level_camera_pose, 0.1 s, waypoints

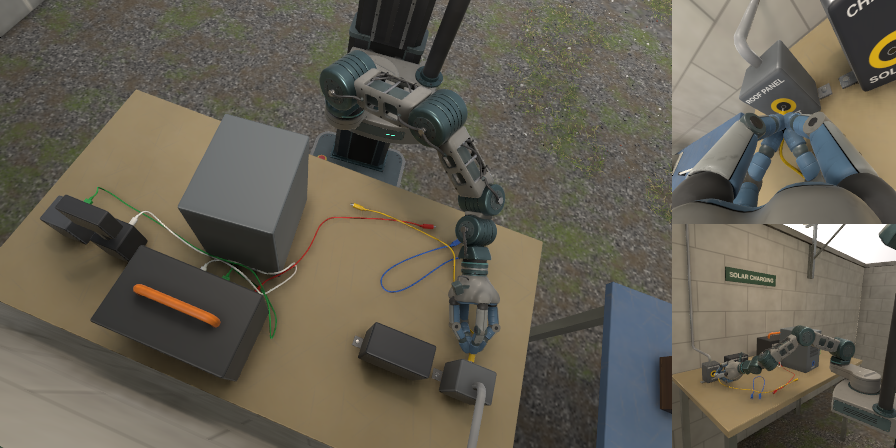R 388 860 109, -2 38 -93, 0 93 38, 2, tips 0 -8 160, 10 0 161, 0 13 156, -14 0 156. Base. Camera 922, 8 90 42, 100 -9 0
R597715277498538407500593538002t500500500i500500500m500500500r500500500 B500500500

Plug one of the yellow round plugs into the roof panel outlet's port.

R596715276497538407500593538000t500513493i482500489m500491495r509500495
